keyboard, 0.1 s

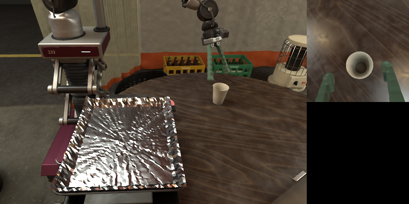R 279 416 792, 25 90 -34, -79 -1 -61, 95. Camera 540, 0 57 82, 100 0 0

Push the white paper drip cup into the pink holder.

> d2 f11 s4 x12
